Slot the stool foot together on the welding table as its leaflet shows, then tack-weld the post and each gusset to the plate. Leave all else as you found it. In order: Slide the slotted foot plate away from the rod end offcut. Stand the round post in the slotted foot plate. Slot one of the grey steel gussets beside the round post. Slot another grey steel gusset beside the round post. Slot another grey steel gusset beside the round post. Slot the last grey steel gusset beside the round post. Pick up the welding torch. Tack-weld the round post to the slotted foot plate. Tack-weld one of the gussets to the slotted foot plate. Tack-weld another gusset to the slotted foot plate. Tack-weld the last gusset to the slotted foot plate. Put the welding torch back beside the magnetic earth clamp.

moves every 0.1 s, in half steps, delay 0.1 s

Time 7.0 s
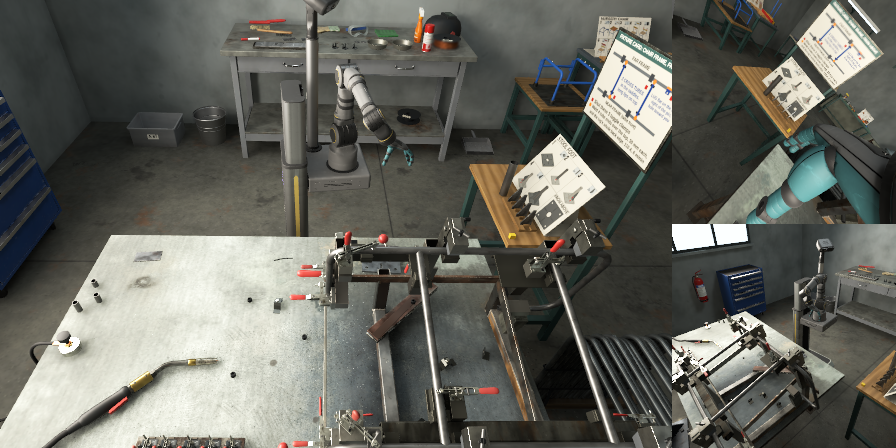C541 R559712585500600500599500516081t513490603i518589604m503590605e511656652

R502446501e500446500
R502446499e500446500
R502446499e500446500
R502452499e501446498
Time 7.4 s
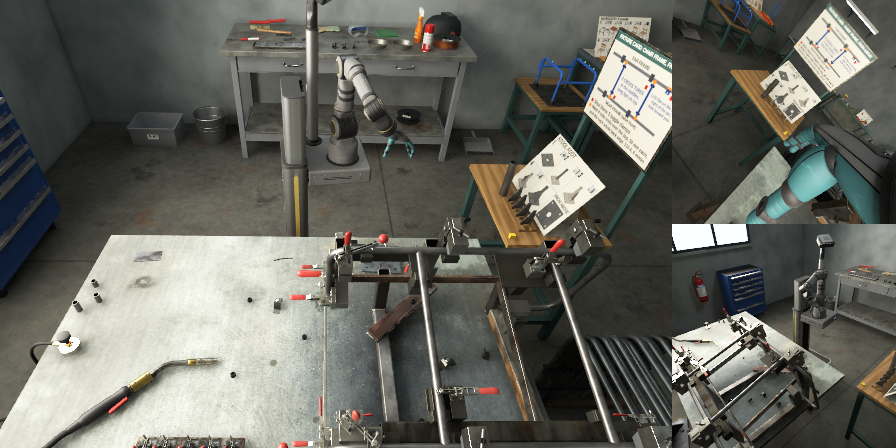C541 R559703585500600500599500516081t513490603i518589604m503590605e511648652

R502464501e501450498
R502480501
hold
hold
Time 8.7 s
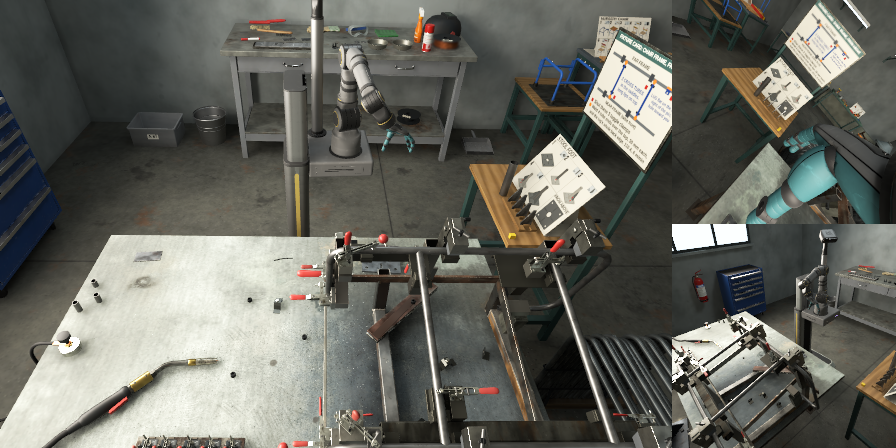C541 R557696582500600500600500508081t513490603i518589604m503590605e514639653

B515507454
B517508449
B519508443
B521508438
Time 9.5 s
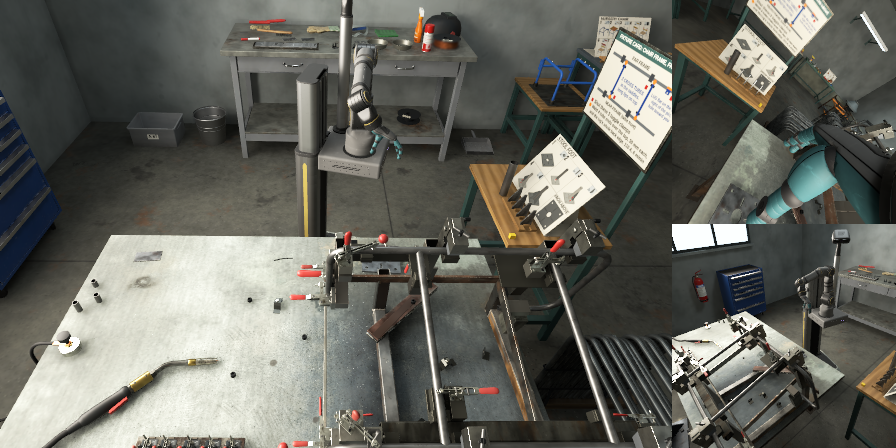C541 R545696574500600500597500474081t513490603i518589604m503590605e528639654

B527511421
B528511418
B528511416
B529511415
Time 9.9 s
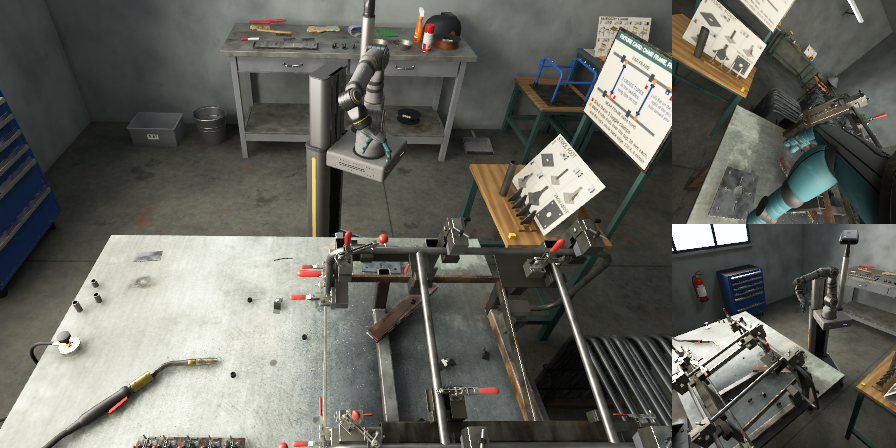C541 R536696570500600500587500452081t513490603i518589604m503590605e538639653

B529511414
B529512414
B529512414
B529512414
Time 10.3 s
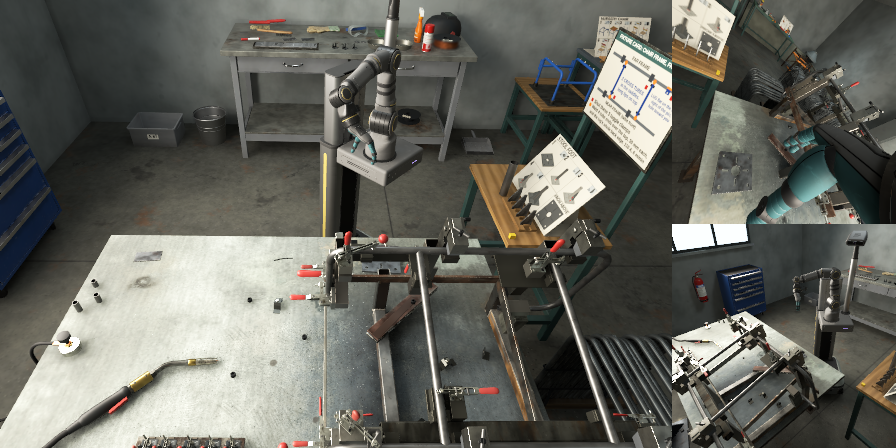C541 R523696569500600500570500429081t513490603i518589604m503590605e550639647

B529511416
B528511418
B527511419
B527511421
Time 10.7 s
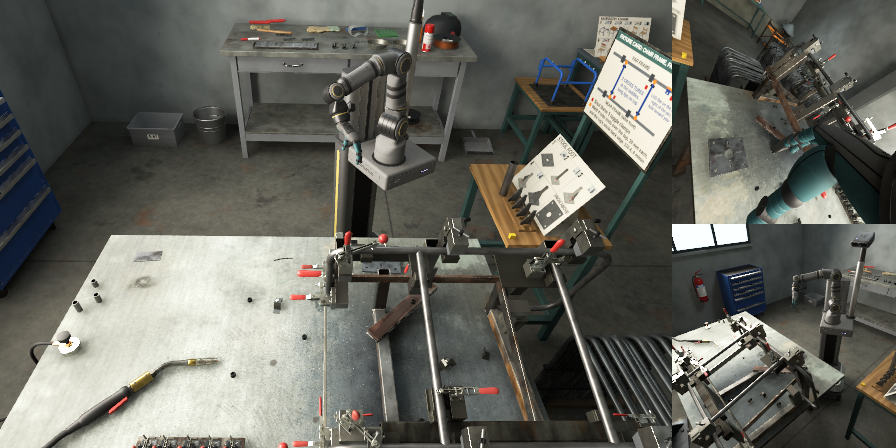C541 R514696571500600500553500415081t513490603i518589604m503590605e556639642

B526510425
B524510429
B523509432
B522509436
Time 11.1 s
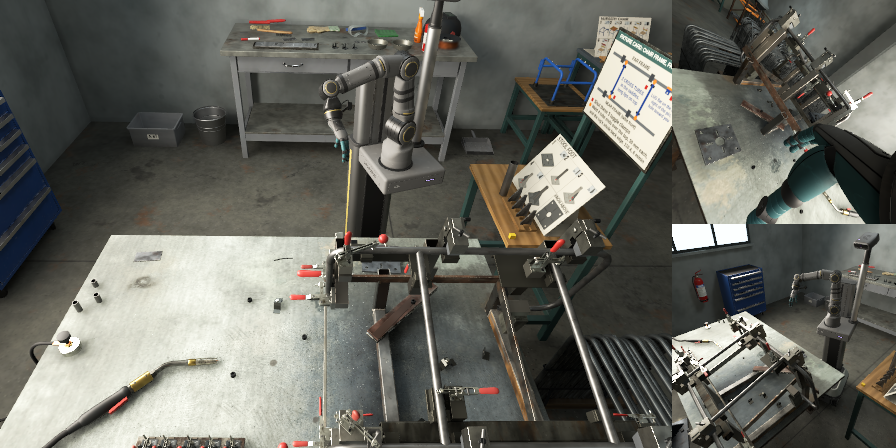C541 R505696574500600500533500406081t513490603i518589604m503590605e562639634

B520508441
B518508446
B516507451
B514507456
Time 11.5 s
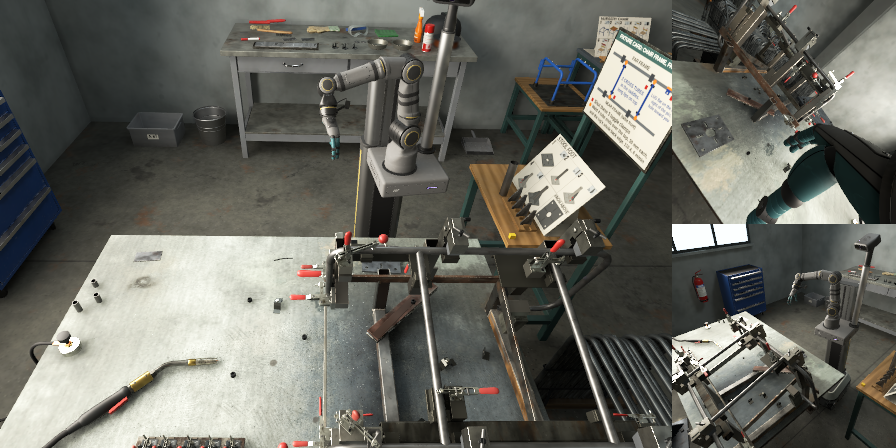C541 R499696578500600500516500401081t513490603i518589604m503590605e565639627

B513506462
B511505469
B508504475
B506503481
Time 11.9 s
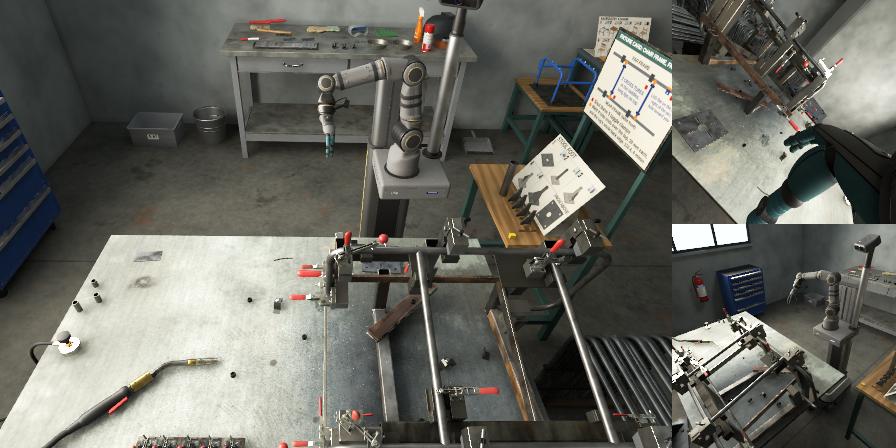C541 R496696581500600500505500400081t513490603i518589604m503590605e567639622

B504502487
hold
hold
hold
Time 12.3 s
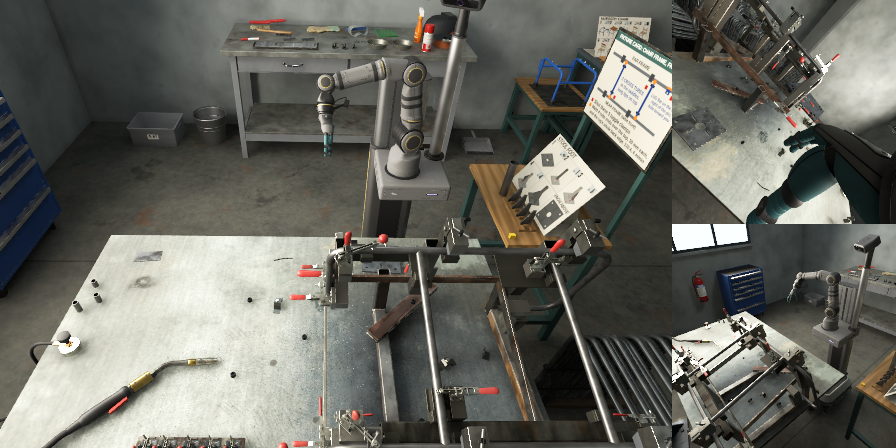C541 R495696582500600500502500400081t513490603i518589604m503590605e567639621

R510524480500486500500t500504501i500497501m500496500
R523550459500470500500m500498500
R539584435500450500500t500515504i500491503m500495501
R550604419500438500500t500502501i500498501m500499500
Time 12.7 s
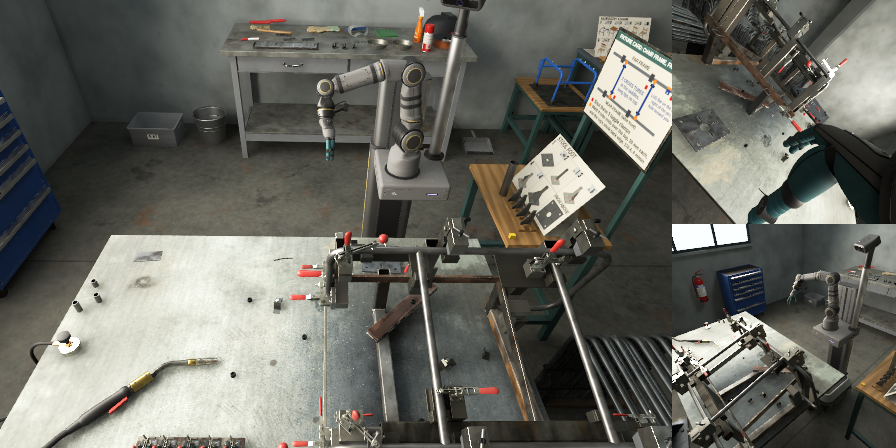C541 R497701579500600500512500401081t513493604i518587605m503587605e566639620

R560620414500430500500t500499500m500498500
R567624412500426500500
R572626415500424500500
R576628421500422500500
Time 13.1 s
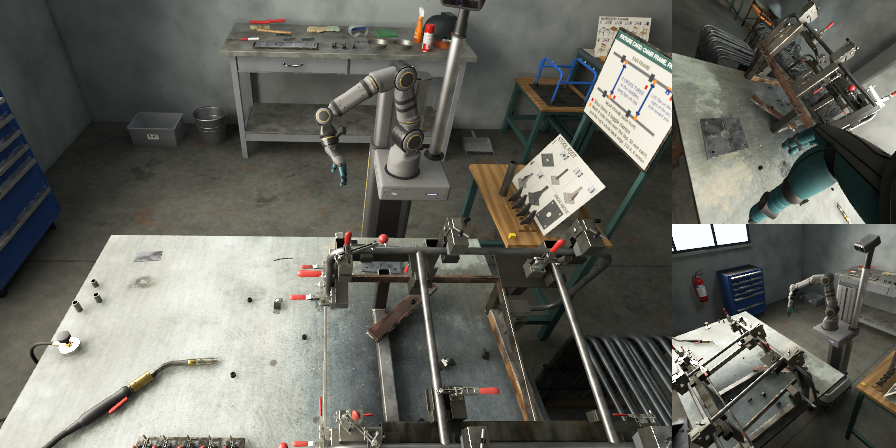C541 R506720565500600500549500413078t513494605i518584606m503585605e558641615

R579628426500422500500
R580630430500422500500
R583630435500422500500
R584630438498422499500
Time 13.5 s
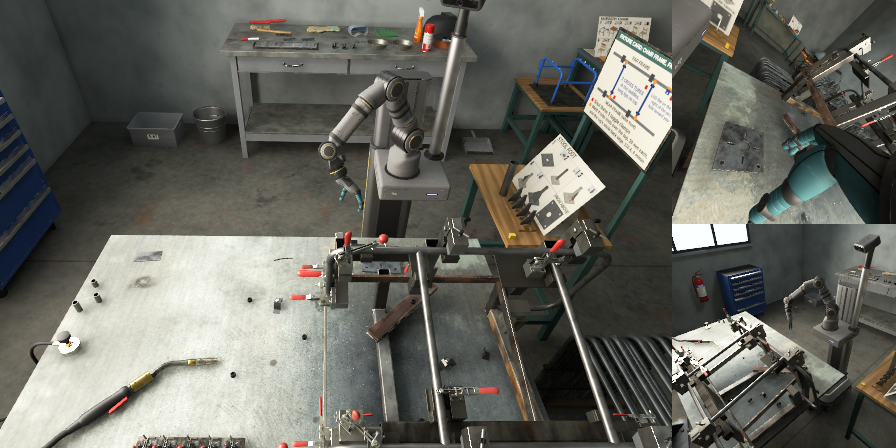C541 R519741553500600501582500443078t513494605i518584606m503585605e546647605

R584630444498424499500
R580628451498428499500
R564624461499442502500
R546614474499460502500
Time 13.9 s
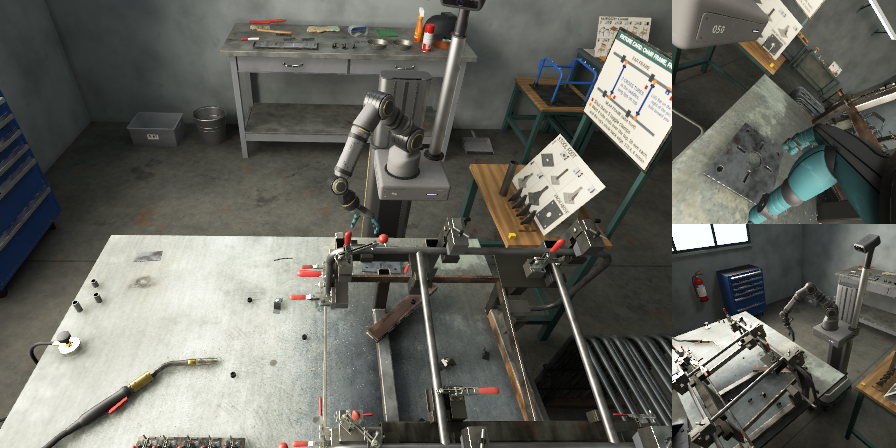C541 R532763544501600500598499482078t513494605i518584606m503585605e538658591

R527590485499478502500
R512564493
R505536497498496499500
R502518499
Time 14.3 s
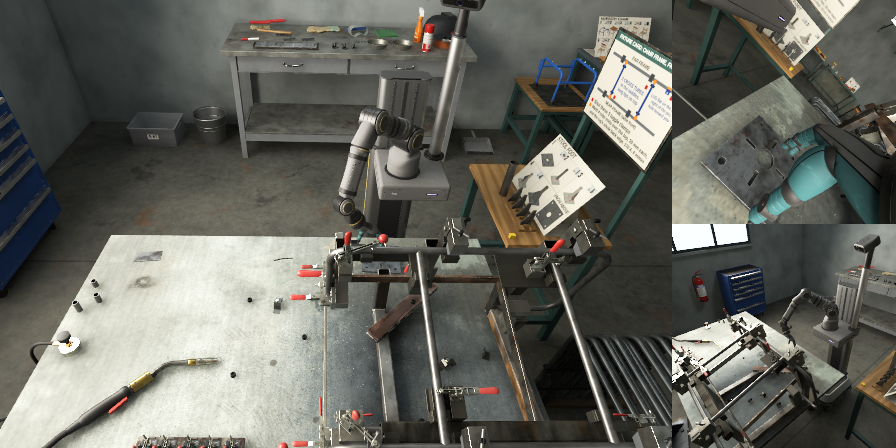C541 R537778541500600500600500496078t513494605i518584606m503585605e534670581

R500506500
hold
hold
R501510498
R502520499
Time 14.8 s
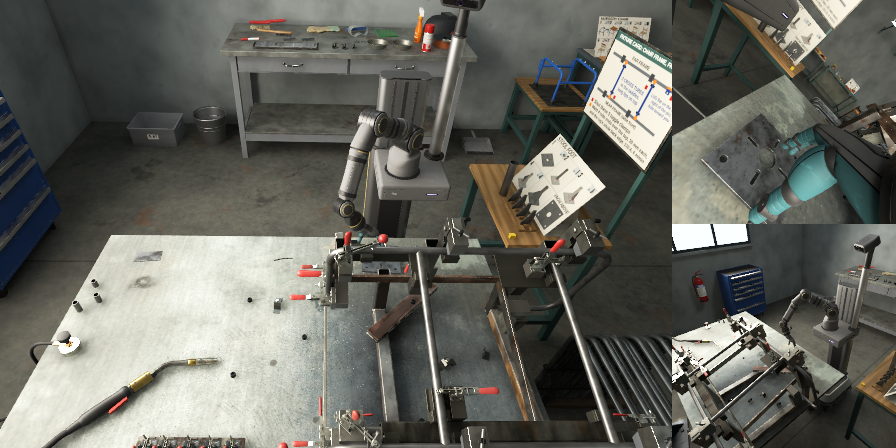C541 R537779541500600500600500496078t513494605i518584606m503585605e533671581

R505534497
R507542498
R509546499500498500500
R507548498
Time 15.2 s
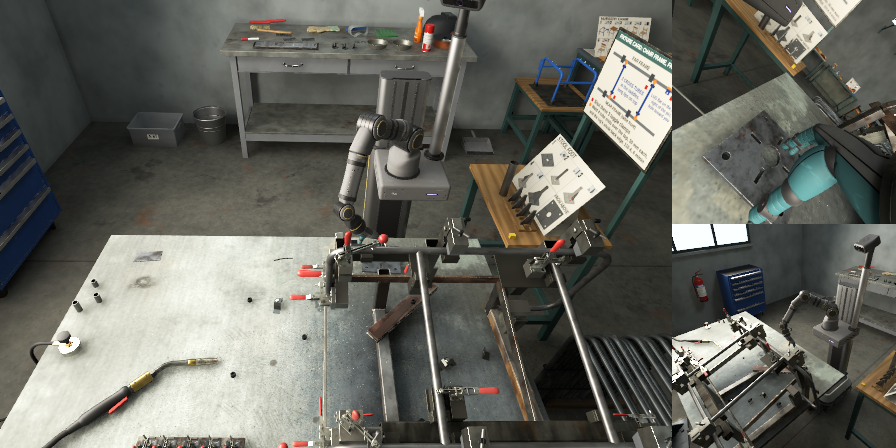C541 R537784541501600500600499496078t513494605i518584606m503585605e532674580

R505548497
R502548499
R500538500
R500528500
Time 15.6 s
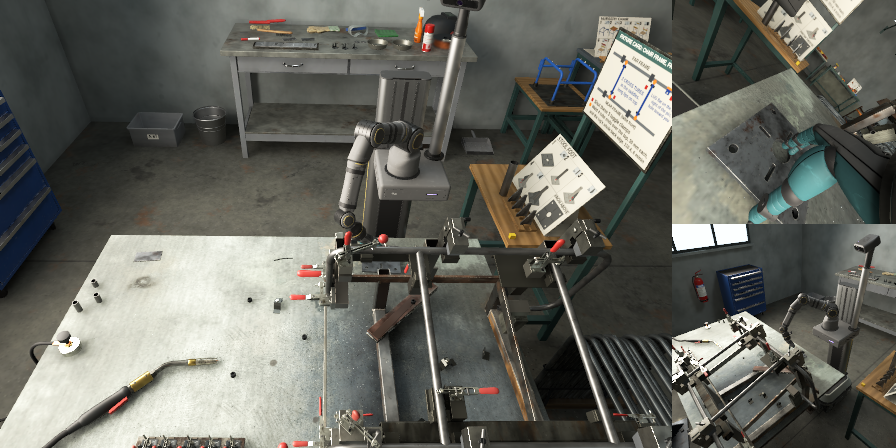C541 R538792541501600500600499497078t513494605i518584606m503585605e530680577

hold
hold
hold
hold
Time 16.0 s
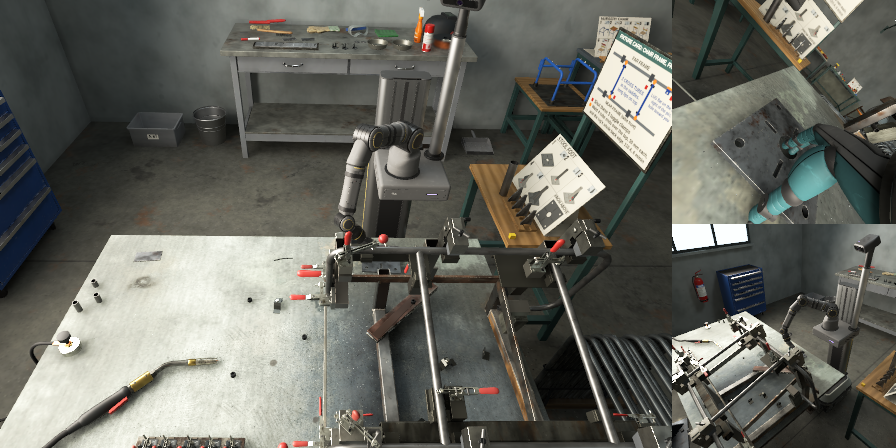C541 R538795541501600500600499497078t513494605i518584606m504585605e530683577

R500502500501500502500t500505500i500498499m500494500
Rt500511500i500493499m500489500
Rt500511500i500492499m500487500
Rt500510500m500487501
Rt500509499i500492499m500493500
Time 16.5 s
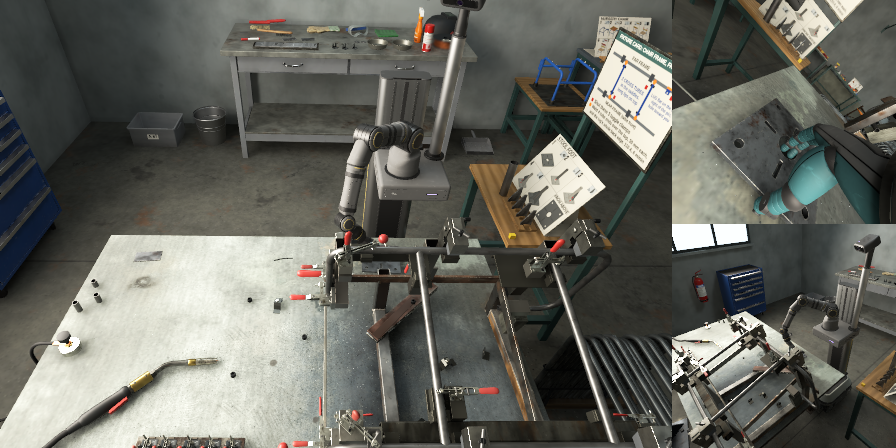C541 R538795541500600500600500497061t513503605i518577606m504576605e530682577

Rt500505500i500495500m500495500
Rt500499500i500494500m500495500
Rt500505500i500497500m500498500
Rt501516499i500491500m500495500
Rt502528496i500486498m500492499
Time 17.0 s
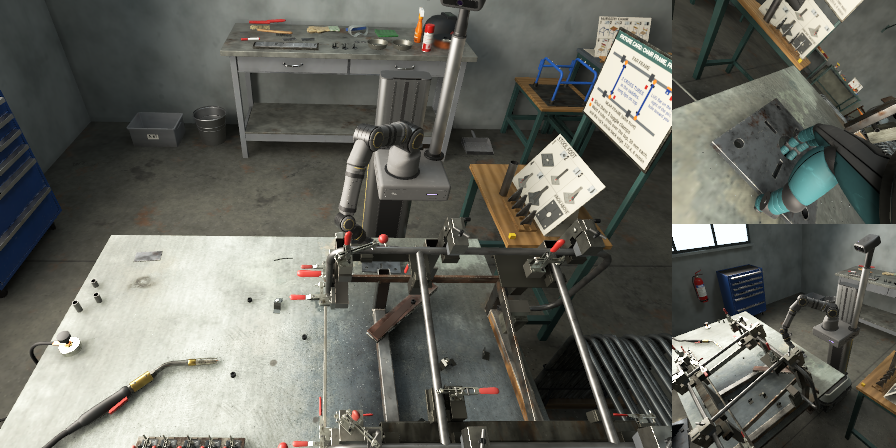C541 R538795541500600500600500497055t513505604i518571605m503573605e530682577

Rt502530495i500483498m500490499
Rt502530495i500482498m500489499
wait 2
R493504508500506500500t502530494
R482504518500514500500
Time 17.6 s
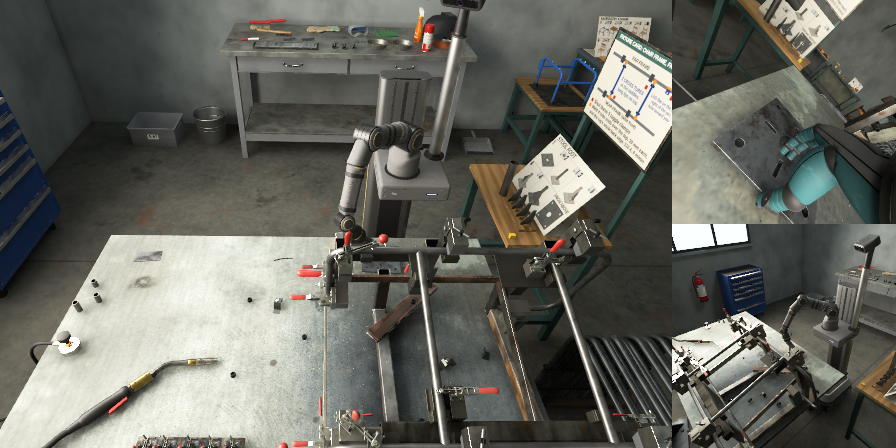C541 R538795541500600500600500496052t512507605i518570605m504573605e530682577

R470504530500524500500
R457504539501530502500i500481497m500488498
R451504546501534502500t504526495i500480497
R448504547501536502500
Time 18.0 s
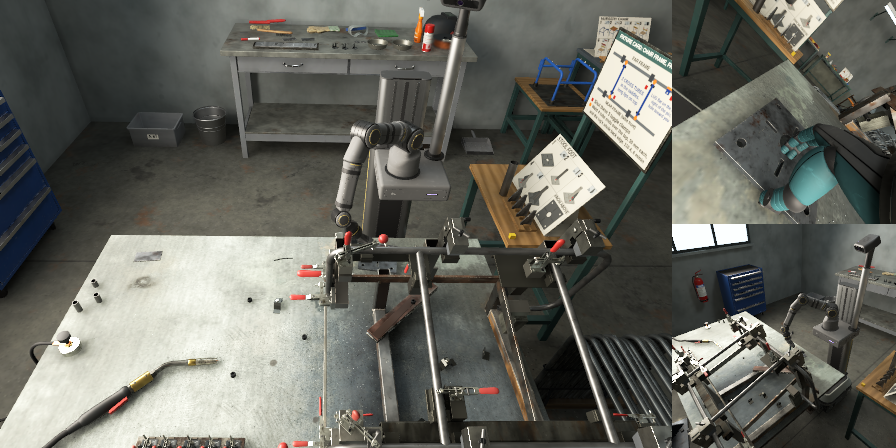C541 R534795545501600500599499484051t511509604i517572605m504574605e527681580

R446504548499536502500t504524496
R442504545500536500500t504523496i500480497
R437504541502536501500i500481497m499488498
R434504538502536501500i500481498m499488499
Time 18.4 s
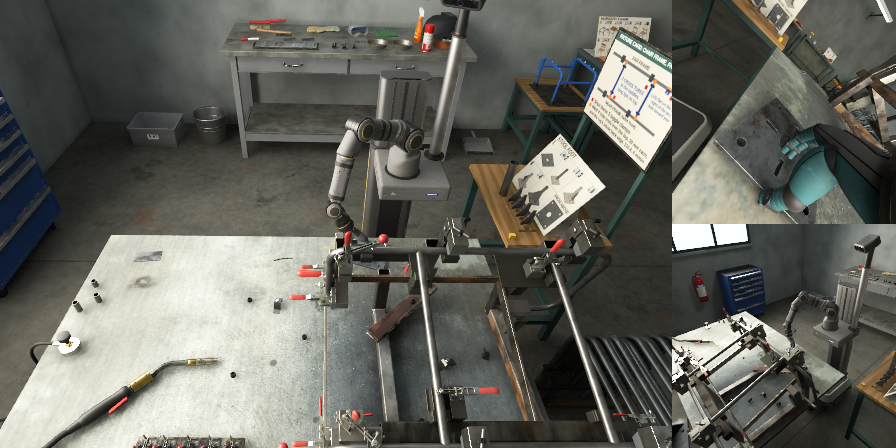C541 R526795552501600499594499465051t512509604i517572605m504574605e522679587

R425504532502536501500t503522497
R419504525499536502500
R415504518499536502500
R412504513501534502500t502523496m499487498
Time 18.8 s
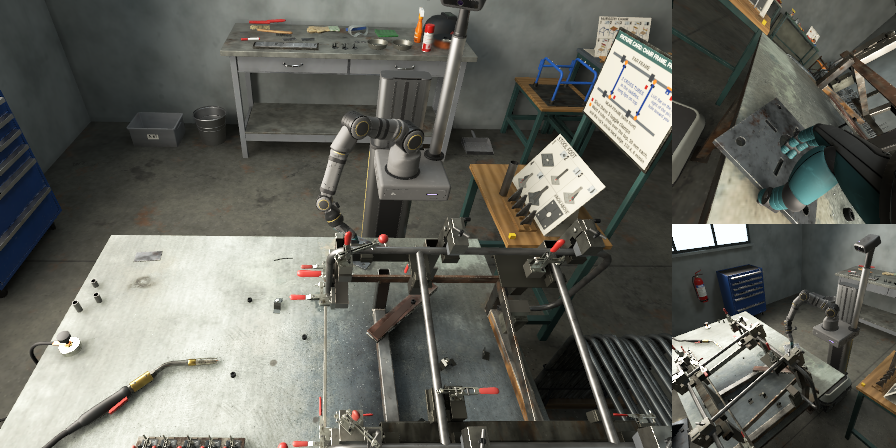C541 R515795557501600500585499447052t513509604i518572605m504574605e519680593

R409504510502532501500t502525495i500479497
R410504506502530501500t502526495m499486498
R425504506499526502500i499479497
R442504505499520502500
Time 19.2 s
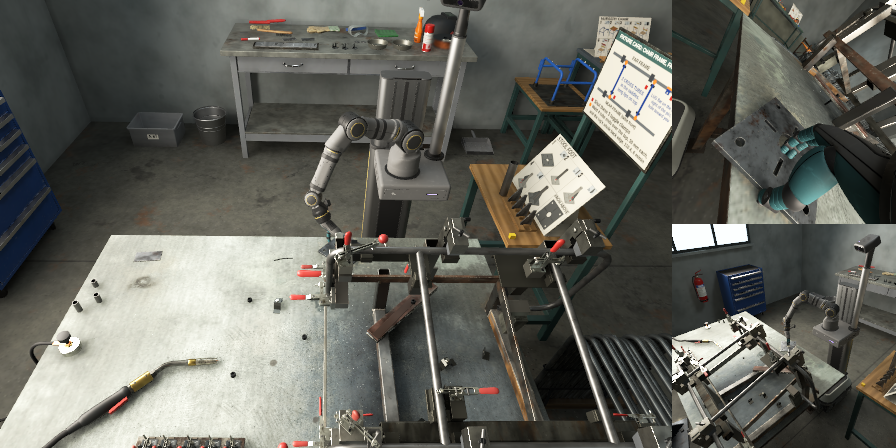C541 R501795558501600500574499433052t513509604i518572605m505574605e515683598

R463504503499514502500
hold
hold
hold
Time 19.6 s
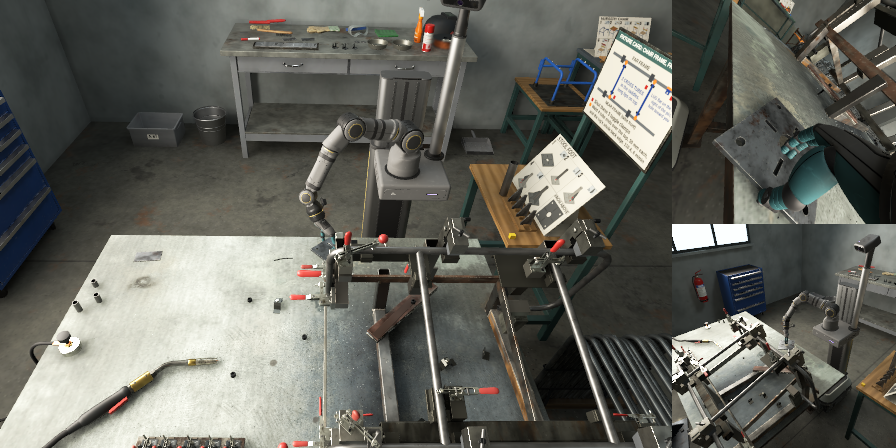C541 R497795559500600500570500429051t514509605i517572605m505574605e514684599

hold
Rt501520497i500484498m499490499
Rt500507500i500495500m499497500
R494502500t500499500i500501500m500501500
Rt500499500i500501500m500501500
Rt500498500i500501500m500502500
Rt500497500i500502500m500502500
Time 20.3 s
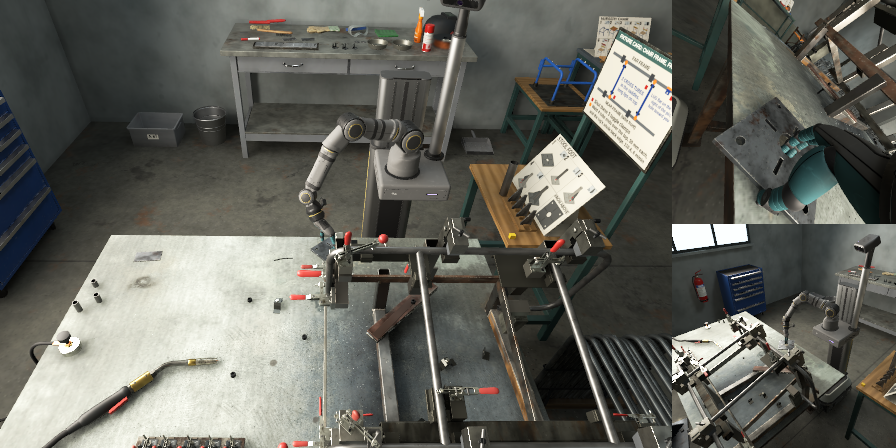C541 R496795559500600500570500429055t514508604i518575605m506577605e514684599

Rt500492500i500505500m499505500
Rt499484499i500511500m498511500
Rt499483499i500509500m498512500
Rt499489499i500503500m497512500
Rt500499500m498508500
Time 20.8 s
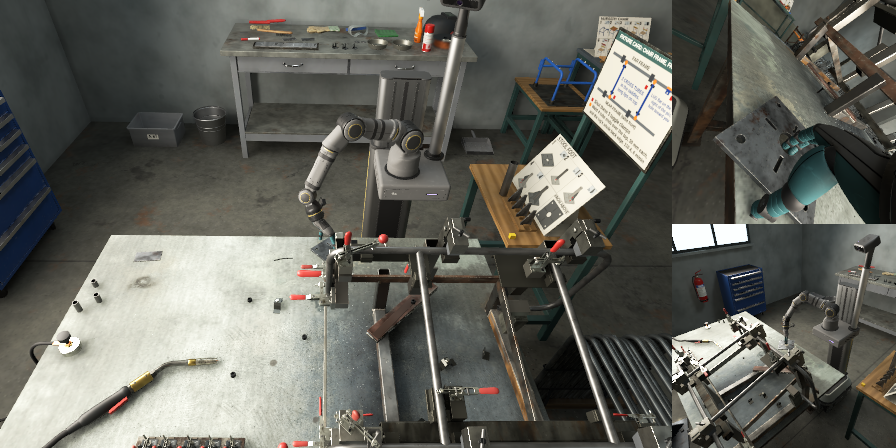C541 R496795559500600500570500428078t513495604i518585605m504585605e514684599

Rt500504501
Rm499501500
Rt500503500m500498500
R501498498m501493500
R501488498
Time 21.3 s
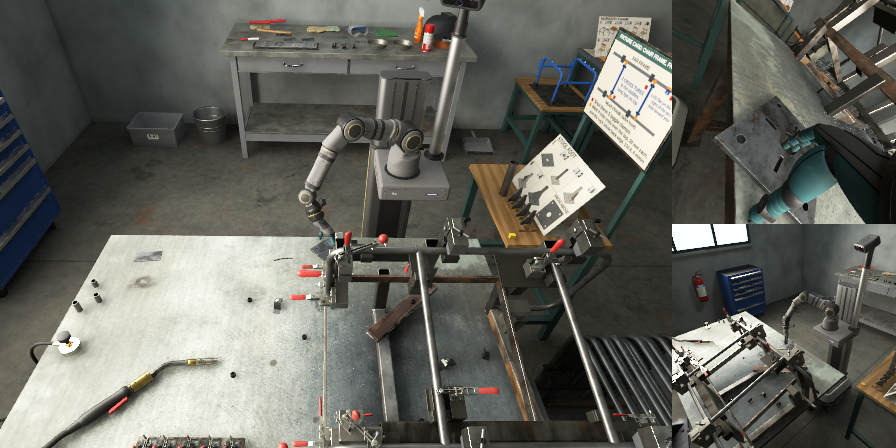C541 R496795559500600499570500428080t513495605i518583605m502592605e514684599

R501470498m501494501
R500432500m500496500e523446499
R503392497m500497500
R513360485500496500500
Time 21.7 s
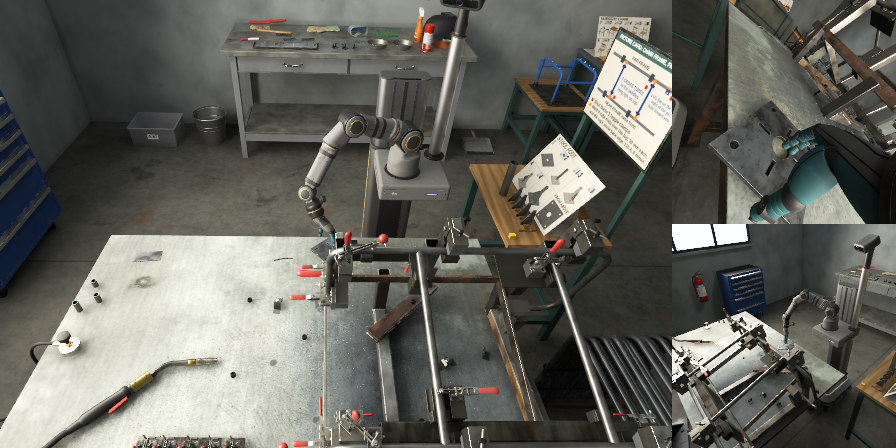C541 R496788559500600500570500428075t513496604i518583605m503584605e516681599

R529350467501494498500
R557372436501486498500
R583402406502480499500
R606434386502476501500
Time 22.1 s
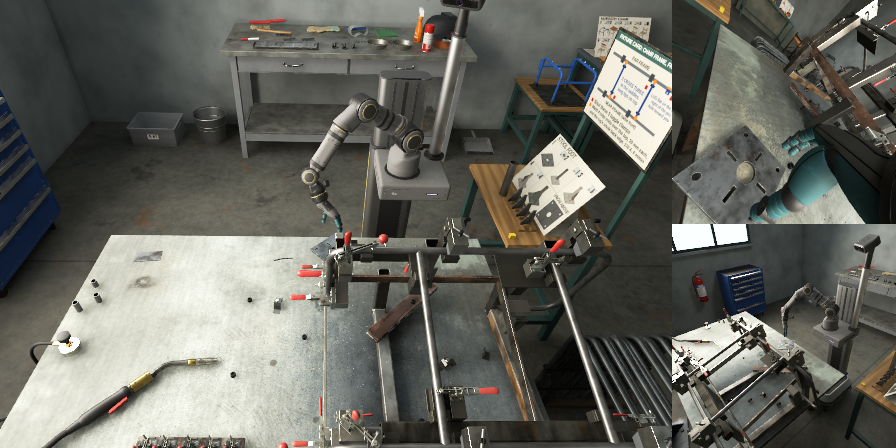C541 R501766552500600500573500431075t513496604i518583605m503583605e525665599

R621450378500474500500
R632460383501472498500
R638464390501472498500
R648466399500472500500
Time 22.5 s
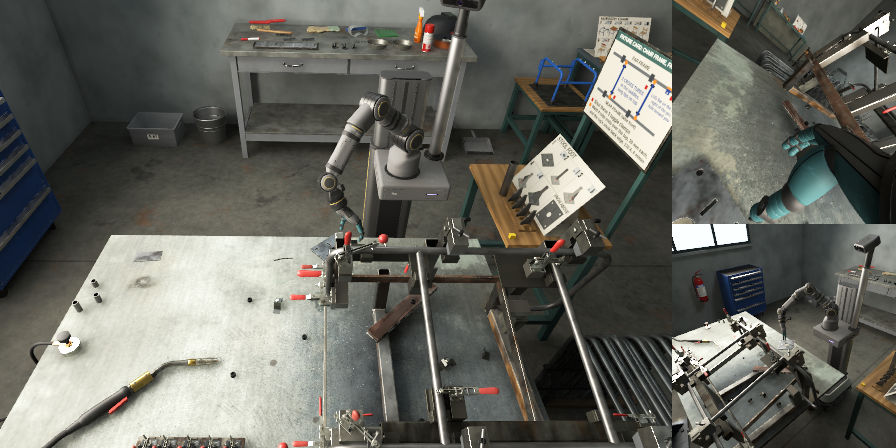C541 R521757533500600500582500443075t513496604i518583605m503583605e534660592

R653466409498472499500
R660468421498472499500
R665470433498474499500
R669472445500474500500
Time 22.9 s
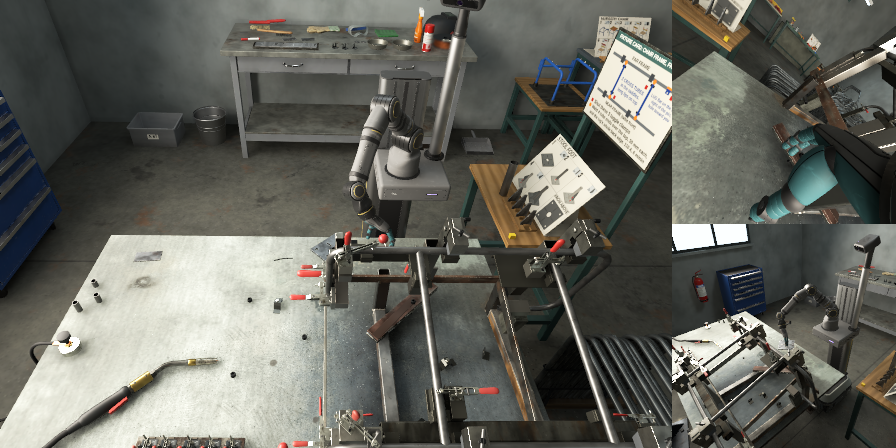C541 R546752518500600500590500457075t513496604i518583605m503583605e543658585

R673472455500474500500
R675474468500474500500
R676474479499474498500
R678476492499474498500
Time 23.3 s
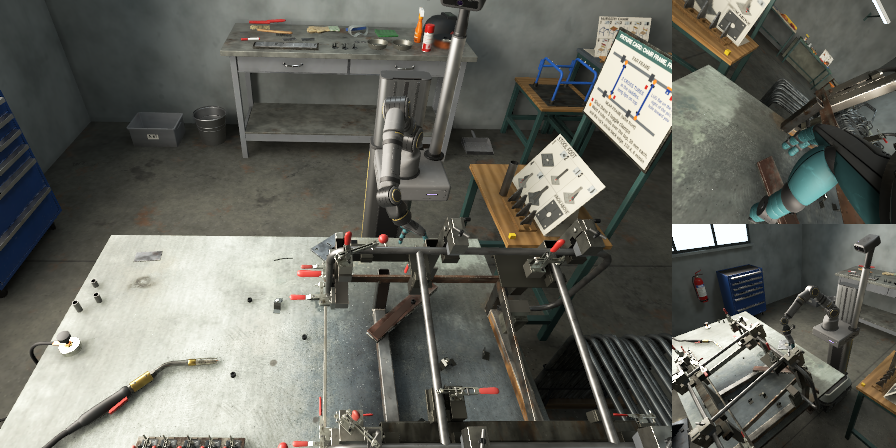C541 R574748511499600500596501471075t513496604i518583605m503583605e552657580

R679478503499474498500
R679480517500474500500
R676480527500474500500
R674482539500474500500
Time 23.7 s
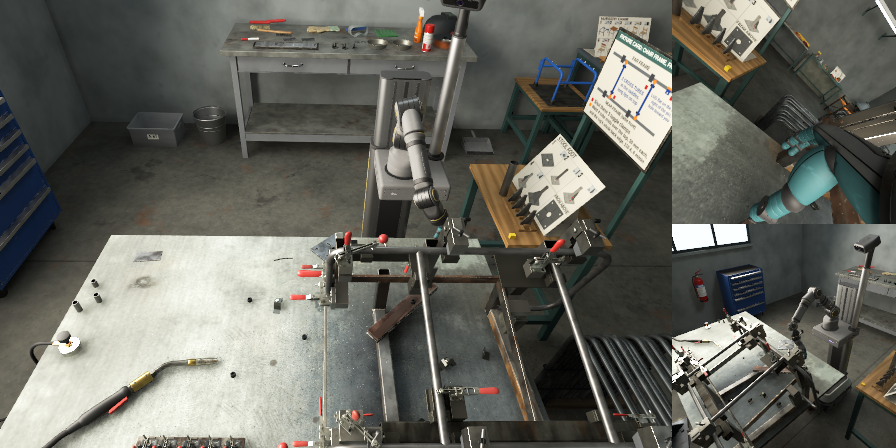C541 R604744511500600500599500485075t513496604i518583605m503583605e562657577

R671482550500474500500
R667484562501474498500e569498500
R664484571499474498500
R660486580499474498500
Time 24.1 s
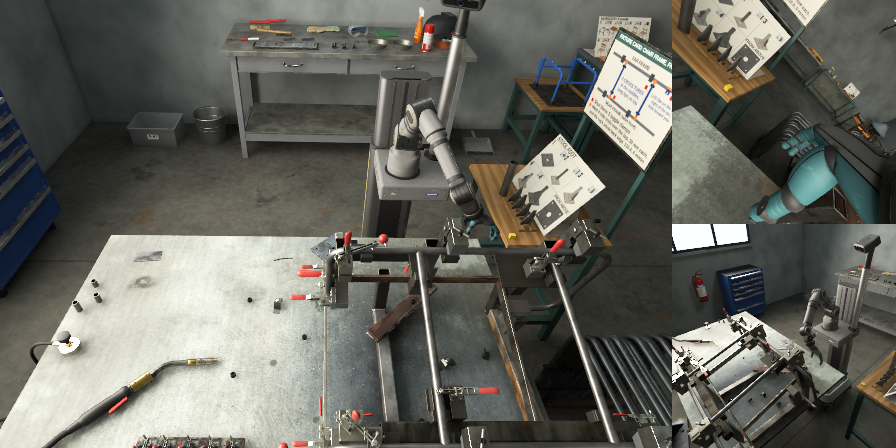C541 R632742519499600501600501500075t513496604i518583605m503583605e572657576

R654488591498474499500
R647490601500474500500
R642490610500476500500
R633490620501476498500
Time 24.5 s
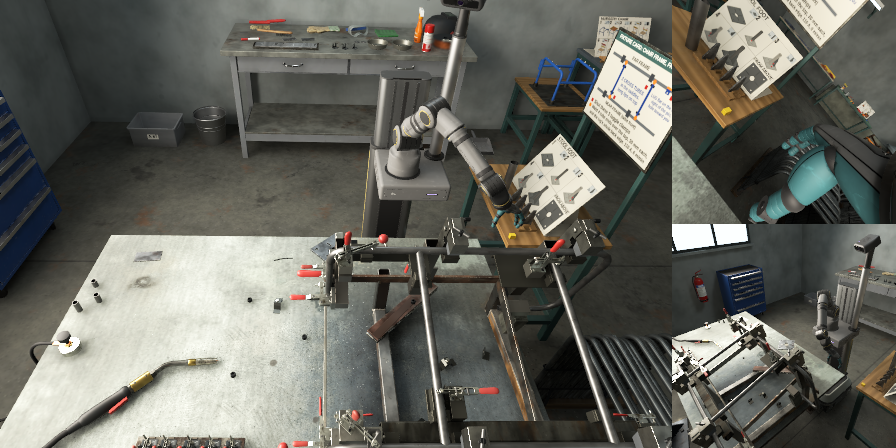C541 R657740534499600500599501515075t513496604i518583605m503583605e583657577

R626492627501476498500
R617492636501474498500
R609494642501476498500
R599494647500476500500
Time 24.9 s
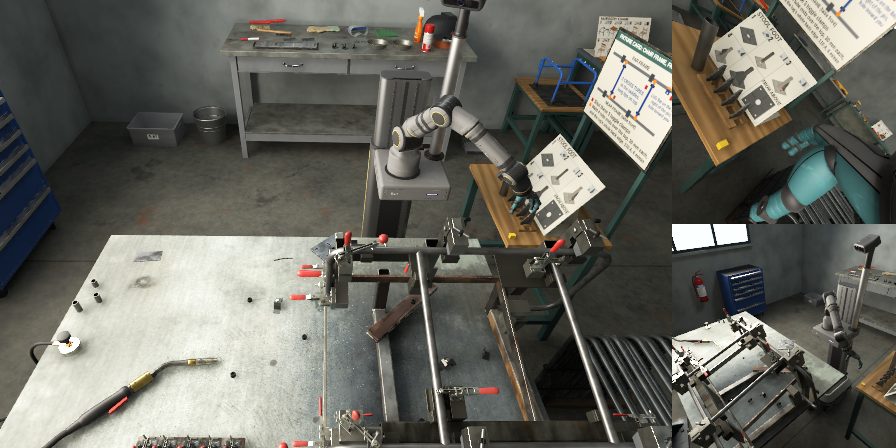C541 R679739555500600500596500529075t513496604i518583605m503583605e593657581

R591496653500476500500
R581496659500476500500
R573498665501476498500
R562498667501476498500
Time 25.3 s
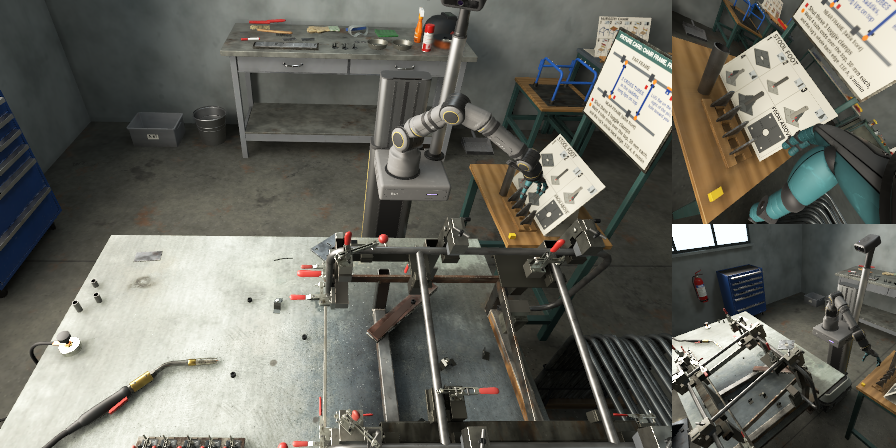C541 R694738580499600500591501541075t513496604i518583605m503583605e603658586

R552500671501476498500
R541500674501476498500
R532502677501476498500
R521504678500476500500
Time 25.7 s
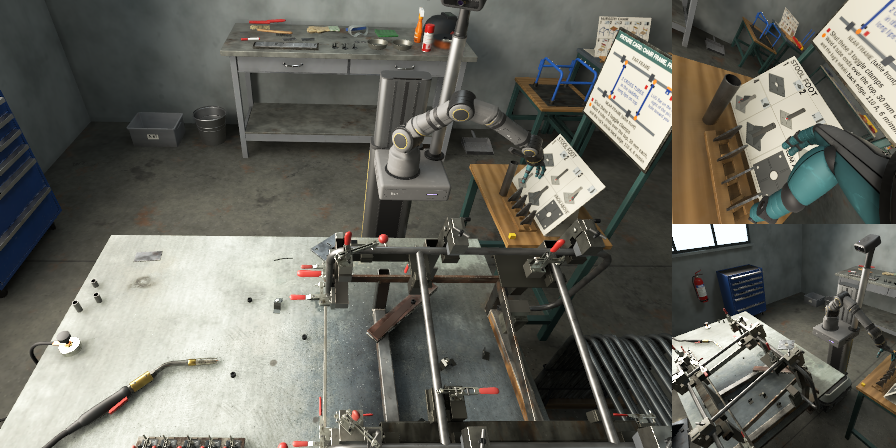C541 R704739612500600500584500555075t513496604i518583605m503583605e612658596

R510504679500476500500e536502567
R501504680500476500500e533502571
R495504674501478498500e529506570
R492504648501480498500e524508560
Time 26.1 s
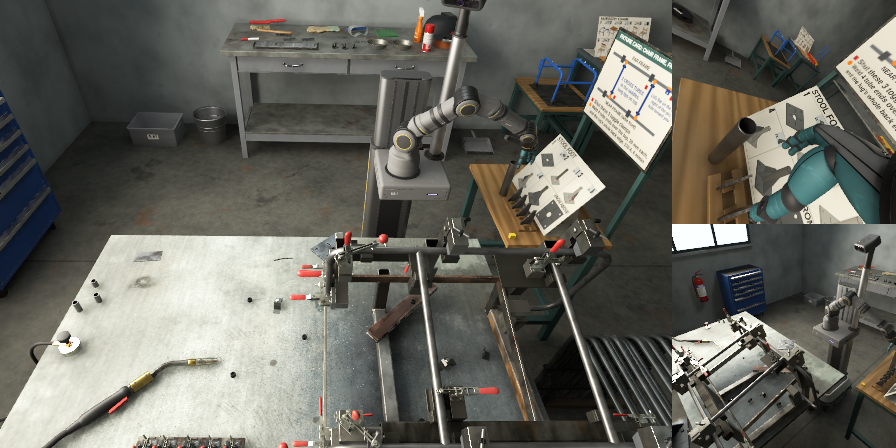C541 R705740641500600499575501566075t513496604i518583605m503583605e618659608

R493502613501486498500
R493500571502490501500
R495500538
hold
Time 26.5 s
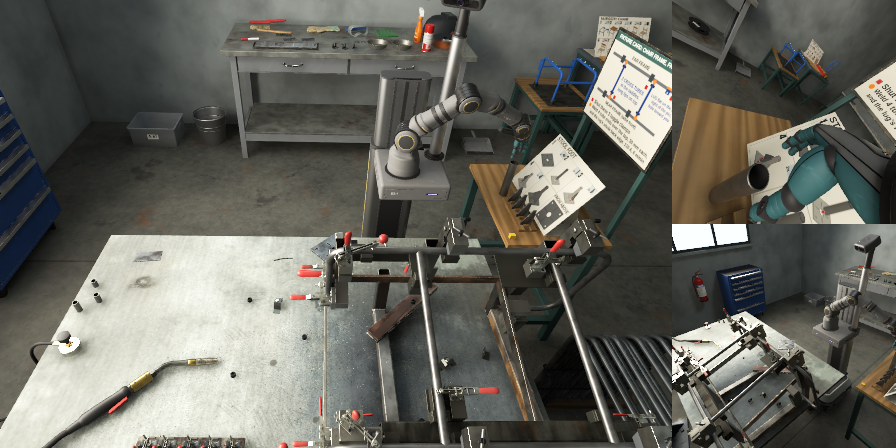C541 R705740656500600500571500570075t513496604i518583605m503583605e620660613

hold
hold
R498498499
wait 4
R497496495
hold
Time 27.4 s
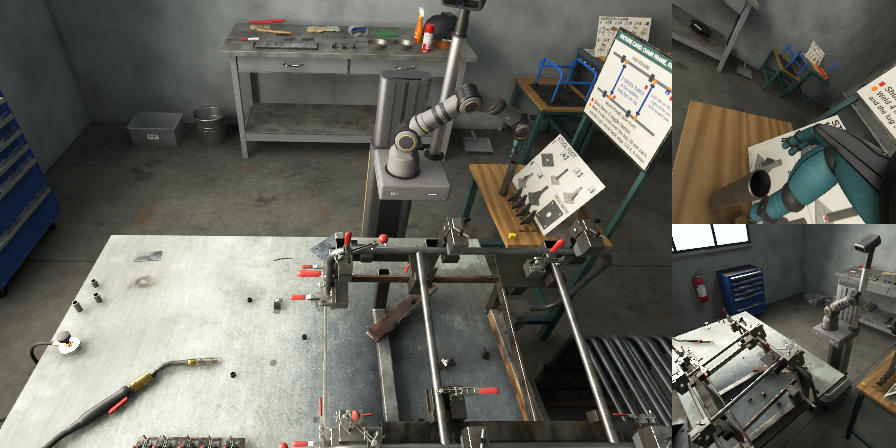C541 R705740657500600500571500571075t513496604i518583605m503583605e621660614

hold
hold
R499510496t500504500i500498500m500497500
R502522494t500506500i500493500m500494500
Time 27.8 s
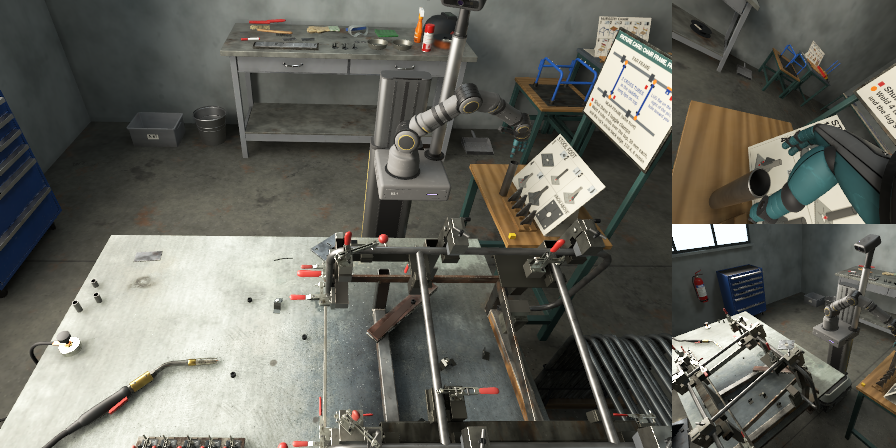C541 R705740657500600500571500571075t513496604i518583605m503583605e620660614

R504538493t500506500i500490500
R504546493t500506500i500496500m500495500
R504554493t499505500i500496500m500495500
R502556494t500508500i500497500m500497500
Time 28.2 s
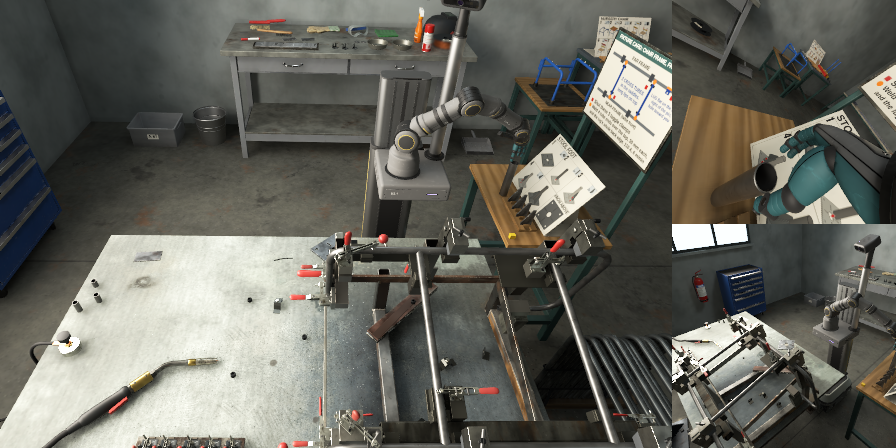C541 R705747656499600500571500571061t513503604i518575606m503577605e623663613

R501556496t500502500i500499500
R499554498t500507500i500497500m500498500
R498544499t500498500i500500499
R496530499i500500499
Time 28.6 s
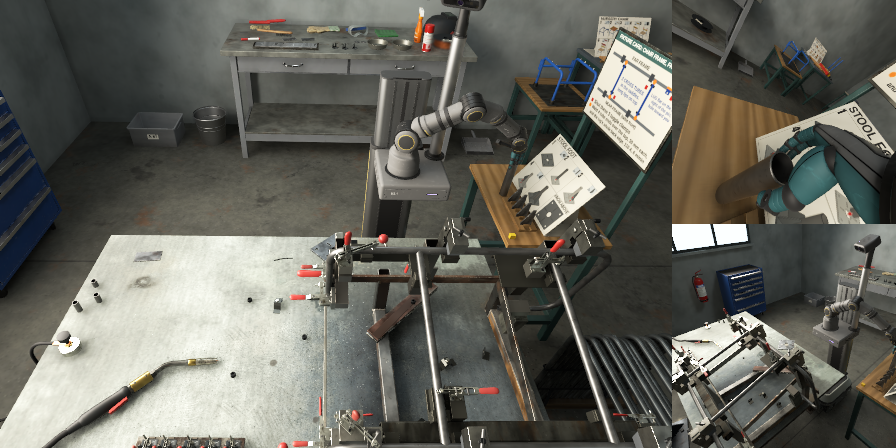C541 R706756656499600500571500571052t513509604i518572606m503574605e626668612

R498516499i500501500
hold
R499502498
hold
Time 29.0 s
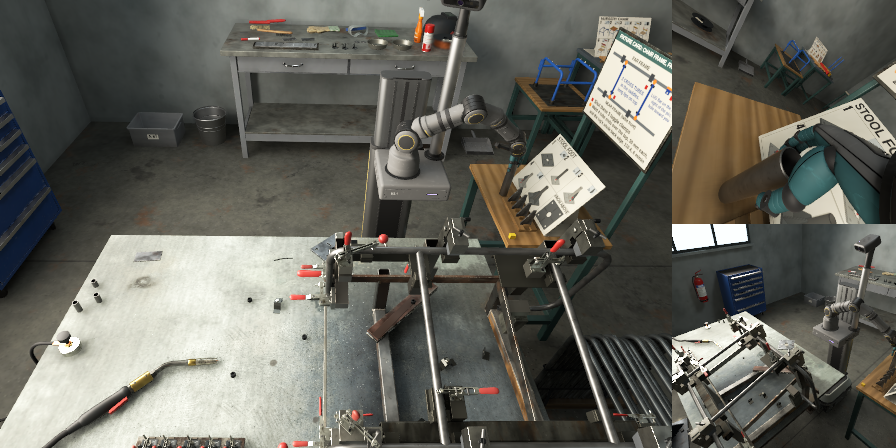C541 R706759656500600500571500571055t513506604i518573605m503573605e628670612

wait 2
Rt500506500i500495500m500495500
hold
Ri500495500m500495500
Rt500505500i500495500m500495500
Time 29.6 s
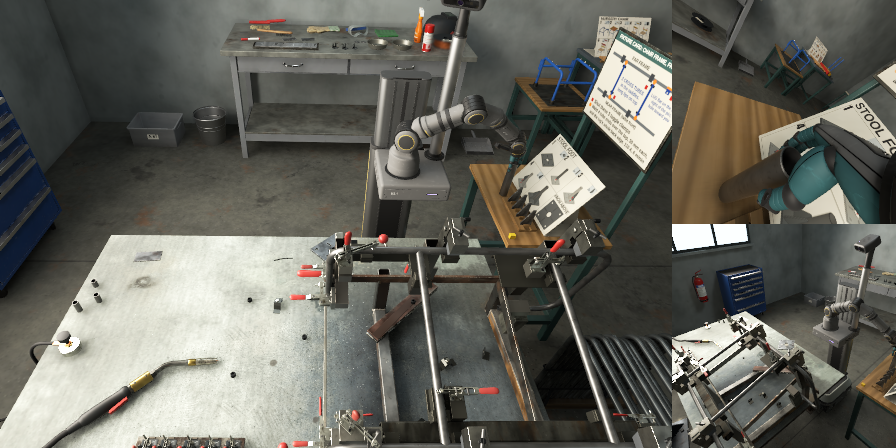C541 R706759656500600500571500571046t513510604i518569605m503569605e628670611

Rt500504500i500495500m500495500
Rt500504500i500495500m500495500
Rt500504500i500495500m500495500
Rt500504500i500495500m500495500
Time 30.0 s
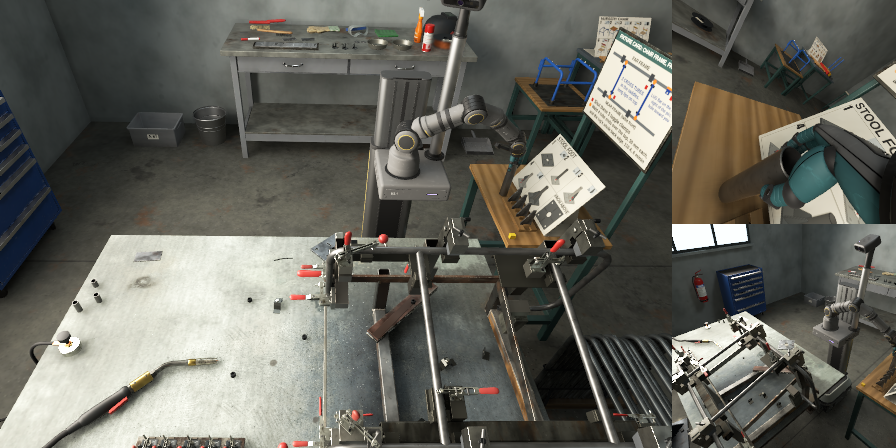C541 R706759656500600500571500571037t513514604i518564605m503563605e628670611

Rt500504500i500499500m500495500
Rt500499500m500495500
Rt500505499i500495499m500499499
Rt501516496i500488497m500496498
Rt502528492i499482495m500493497
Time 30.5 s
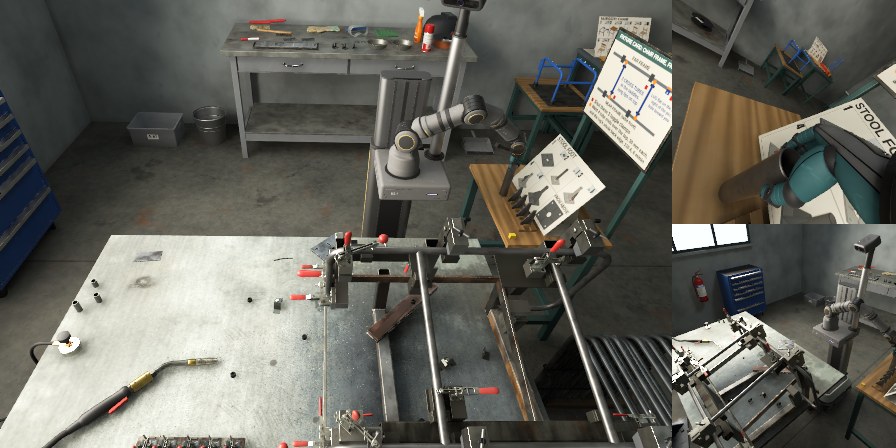C541 R706759656500600500571500571033t513515604i518561605m503560605e628670611

Rt502529491i499481495m500492497
Rm500491497
hold
Ri500480494
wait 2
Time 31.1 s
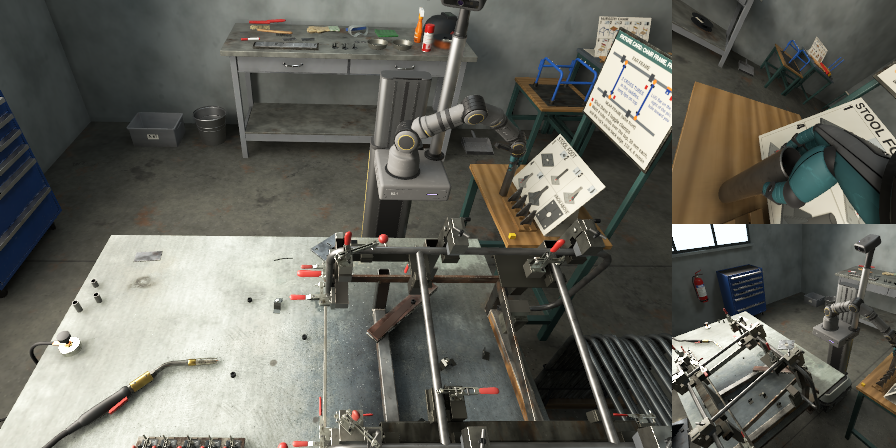C541 R706759656500600500571500571030t513517604i518561605m503559605e628670611

R498486499
R494470498
R480440498
R461414497
